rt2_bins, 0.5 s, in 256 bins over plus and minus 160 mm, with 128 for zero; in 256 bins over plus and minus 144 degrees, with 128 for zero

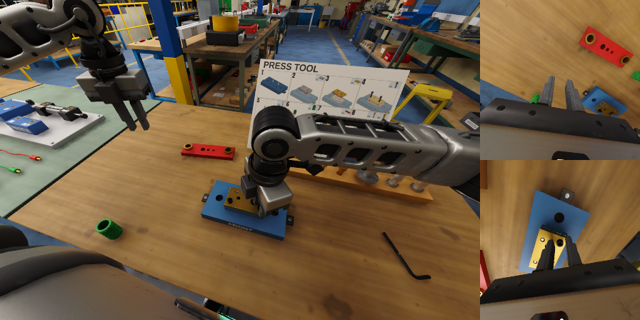R 306 39 66, 0 0 -100, -79 -61 0, 22. L 360 380 183, 0 0 -100, 41 -91 0, 22. Base. Head 19 46. Camera 116 26 410, 66 22 -72, 32 -95 0

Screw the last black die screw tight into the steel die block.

0 128 128 128 128 128 185 205 128 128 128 128 128 128 204 128 128 128 128 128
